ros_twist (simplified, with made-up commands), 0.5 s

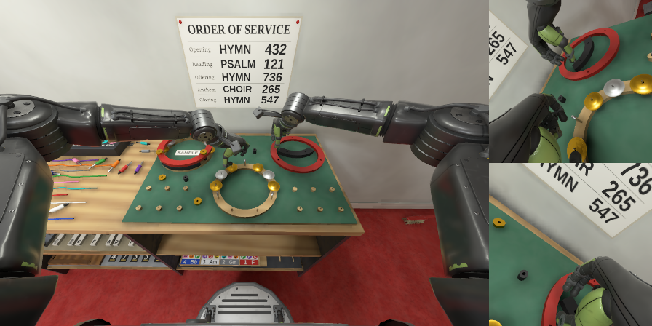R 625 -126 104, 0 1 -100, 100 -4 0, 29, tips 15 22 124, 23 66 125, 6 66 125, -10 40 65, -21 39 58. L 532 31 84, 0 1 -100, -75 66 1, 30, tips 16 -16 107, 16 -79 108, 6 -44 74, -10 -41 65, -21 -38 59. Base. Head 0 46. Camera 104 0 515, 70 0 -72, 0 -100 0

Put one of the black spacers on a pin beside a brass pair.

right_twist: {linear: {x: 0.056, y: 0.145, z: -0.067}, angular: {x: -0.01, y: 0.01, z: -0.07}}
right_gripper: {position: 0.028}
right_thumb: {thumb_x: 0.000, thumb_y: 0.000, thumb_z: 0.001}
right_index: {index_x: 0.000, index_y: 0.003, index_z: 0.000}
right_middle: {middle_x: 0.000, middle_y: 0.003, middle_z: 0.000}
right_ring: {ring_x: 0.000, ring_y: 0.000, ring_z: 0.000}
right_little: {little_x: -0.001, little_y: 0.000, little_z: 0.002}
left_twist: {linear: {x: -0.046, y: 0.222, z: 0.000}, angular: {x: -0.01, y: 0.00, z: -0.06}}
left_gripper: {position: 0.030}
left_thumb: {thumb_x: 0.000, thumb_y: 0.000, thumb_z: 0.000}
left_index: {index_x: 0.000, index_y: 0.000, index_z: 0.000}
left_middle: {middle_x: 0.000, middle_y: 0.000, middle_z: 0.000}
left_ring: {ring_x: 0.000, ring_y: 0.000, ring_z: 0.000}
left_little: {little_x: 0.000, little_y: -0.002, little_z: 0.002}
cmd_vel: {linear: {x: 0.000, y: 0.000}, angular: {z: 0.000}}
head: {pan: 0.00, tilt: 0.00}
